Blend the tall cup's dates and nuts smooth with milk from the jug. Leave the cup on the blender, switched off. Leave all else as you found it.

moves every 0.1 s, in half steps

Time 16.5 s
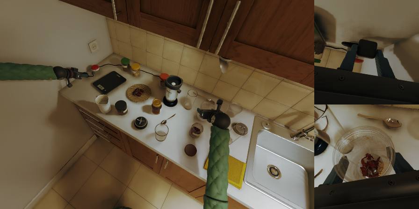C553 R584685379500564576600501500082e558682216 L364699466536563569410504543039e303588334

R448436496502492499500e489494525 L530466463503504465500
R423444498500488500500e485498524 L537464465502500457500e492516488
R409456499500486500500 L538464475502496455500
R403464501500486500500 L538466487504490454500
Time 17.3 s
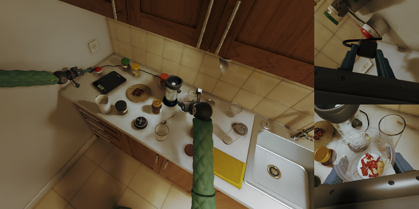C553 R547668380487565575598500517082e551683222 L377685465550532580420552529039e298595328

R406466502501488502500e467500534 L518464536508468468500
R402464503502488499500e468496538 L518466540509466470500
R401466506500488500500e465494539 L517468545509464472500
R402470510500490500500e461494542 L515468546508462472500
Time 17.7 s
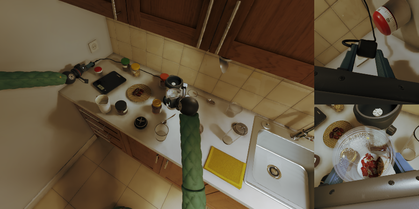C553 R526661382480564574597500526082e544684227 L380679475534518592428568514039e303601331

R403474512500490500500e460492543 L515472546508462472500
R401478512500490500500e460494543 L515474546508464472500
R399482515501490502500e458492544 L515472546509466470500
R398490517501490502500e453492543 L515476544508466468500
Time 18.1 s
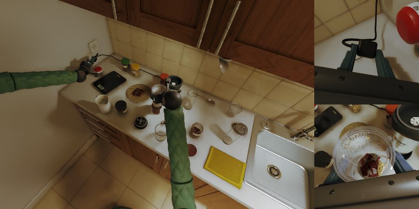C553 R505659386475564572595500532082e536683234 L383675485512508599442582500039e312609336

R403496520502490499500e453490541 L513478544508468468500
R403508520502490499500e451492537 L515480544508470466500
R405522519500490500500e451494531 L517480543509470465500
R421542516501492502500 L516484541509470463500
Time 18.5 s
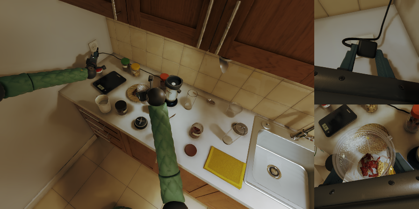C553 R484662391470564570592500539082e526683240 L386672496490502600465594495039e325618342

R441564511500494500500 L514486542509472463500
R462580506 L514486542511474465500
R481584500e477512489 L511486540514474466500
R492578496e481512487 L506486536513478470500
